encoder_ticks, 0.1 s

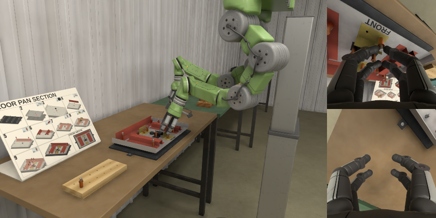R joints 0 -7 48 71 120 148 76, 494 -196 969, 0 0 -100, 72 69 0, 43, tips 19 -30 147, 18 30 147, -18 29 146, -18 -29 146. L joints -24 -52 68 81 10 -100 -6, 404 152 923, 35 23 -91, -50 87 3, 7, tips 18 10 146, 18 -13 146, -18 -6 146, -18 9 146. Torso joints 821. Base. Camera -124 1178 1352, 45 -85 -27, -88 -47 2
2045,1969,2597,2859,3409,3733,2917,43,19,-30,147,18,30,147,-18,29,146,-18,-29,146,1779,1457,2821,2966,2161,914,1979,7,18,10,146,18,-13,146,-18,-6,146,-18,9,146,821,0,0,2048

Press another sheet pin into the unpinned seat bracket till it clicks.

2045,1969,2596,2860,3410,3732,2918,43,19,-29,147,18,30,147,-18,29,146,-18,-28,146,1779,1457,2821,2966,2162,913,1979,14,18,14,146,18,-16,146,-18,-9,146,-18,11,146,821,0,0,2048
